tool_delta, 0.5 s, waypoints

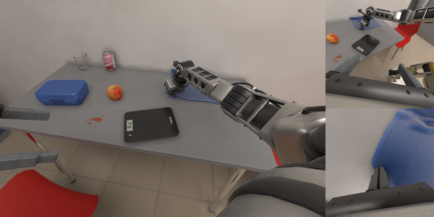R 48 495 660, -21 88 42, 90 0 44, 3. L -231 246 194, 68 58 46, 56 0 -83, 110. Camera 513, 0 68 74, 100 0 0

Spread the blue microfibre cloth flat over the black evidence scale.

R503496480500499500498 L500499501500500500500
